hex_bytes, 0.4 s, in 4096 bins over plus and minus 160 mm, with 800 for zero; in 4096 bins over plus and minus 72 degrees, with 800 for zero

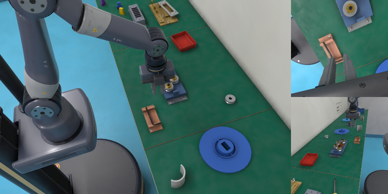R -21 697 567, -1 100 -1, 99 1 16, 18. Base. Camera 844, -8 79 61, 100 10 0

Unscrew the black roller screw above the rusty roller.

CB99489177F97FDB65D58800800800
